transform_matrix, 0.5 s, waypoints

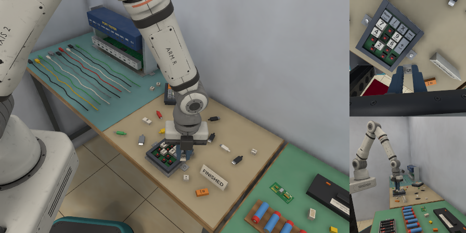R 184 -418 899, 0 1 -100, 10 -99 -1, 16. Base. Camera -259 -408 1479, 72 3 -69, 9 -100 4
matrix: 0.995 0.100 -0.001 0.184 0.100 -0.995 0.010 -0.418 0.000 -0.010 -1.000 0.899; gripper: 0.016
base: 0.000 0.000 0.000

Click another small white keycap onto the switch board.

matrix: 0.675 0.738 0.002 0.232 0.737 -0.675 0.009 -0.375 0.009 -0.005 -1.000 0.885; gripper: 0.012
